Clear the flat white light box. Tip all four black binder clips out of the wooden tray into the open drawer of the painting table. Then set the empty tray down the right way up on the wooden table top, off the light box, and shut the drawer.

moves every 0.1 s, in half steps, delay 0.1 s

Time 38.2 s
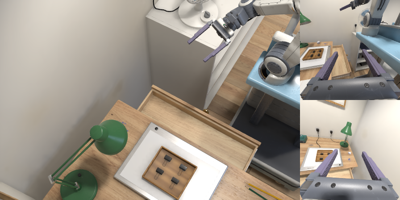C564 R531765430422534447439478576080e629704424 L638807350434518573572487568080e685726327

hold
R492504497500498498500
R481512494500496496500
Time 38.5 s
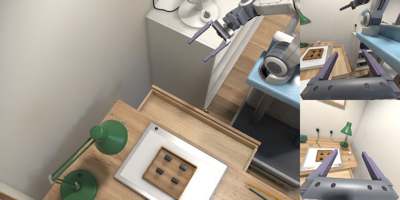C564 R531765430423534447438478576080e629704424 L638807350434518573572487568080e685726327

R458528485501490492500
R435548473503484488500
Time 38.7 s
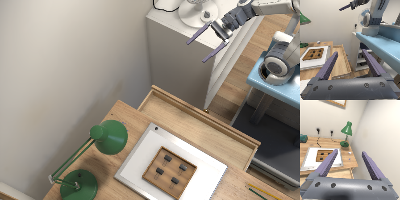C564 R529766429424536445437479574080e626703427 L638807350434518573572487568080e685726327

R417568459502482484500
R410582448502480482500
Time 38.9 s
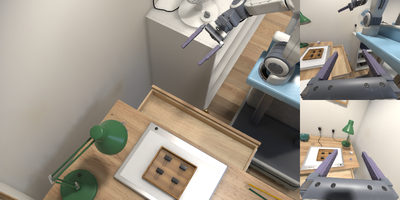C564 R523771426429539442432481571080e619702433 L638807350434518573572487568080e684726327

R415594437502482482500
R422600430502484484495
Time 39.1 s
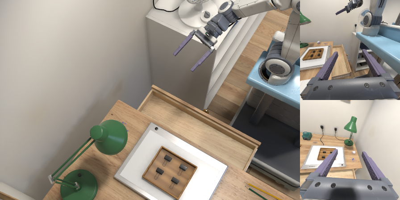C564 R516778422434543438427485567080e609703438 L638807350434518573572487568080e684726327

R431608425502486486500
R441610422502488486490
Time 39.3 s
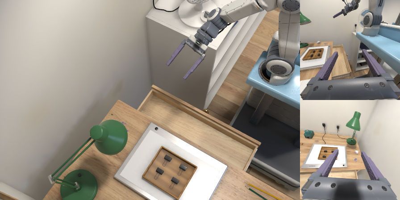C564 R510786416439546436424488564075e598705440 L638807350434518573572487568080e684726327

R449614419502490486500
R455614416503492488489
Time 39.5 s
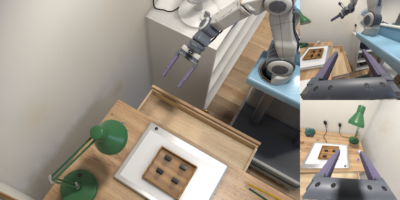C564 R505795410443549434422490561065e588708441 L638807350434518573572487568080e685726327

R459616416503492488500
R462616416503492490490
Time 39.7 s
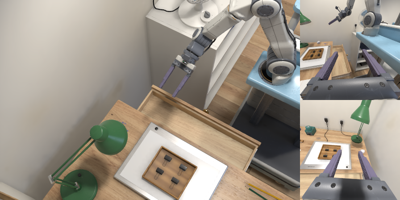C564 R502804403446551433420493559054e579712439 L638807350434518573572487568080e685726327

R464616415505494489500
R466614415505494489490
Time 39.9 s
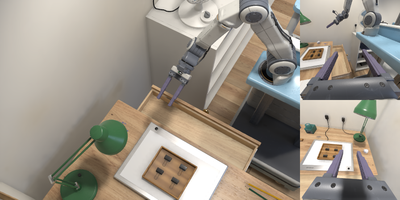C564 R499813396449553433418495558044e570717437 L638807350434518573572487568080e685726327

R468614415505494489500
R470616415503496492494
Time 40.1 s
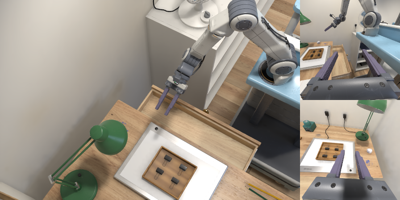C564 R496822389452556433417496556034e563723433 L638807350434518573572487568080e685726327

R474616414503496492500
R476616414503498494500
